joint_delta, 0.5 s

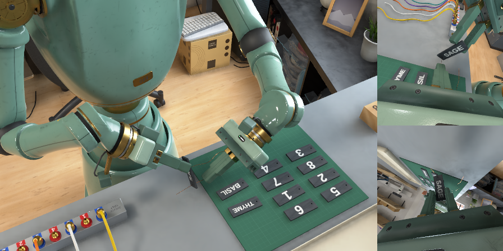R joints 11 20 -13 131 -161 90 88, 439 -100 77, 48 65 -59, -82 9 -57, 24. L joints 43 13 -41 85 -123 84 -84, 474 -52 35, -10 -84 -53, -99 12 0, 0. Torso joints 308. Camera 840 -399 744, -53 42 -74, 62 78 0

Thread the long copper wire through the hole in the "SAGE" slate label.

R500500500500500500500476 L505481490494489489518500
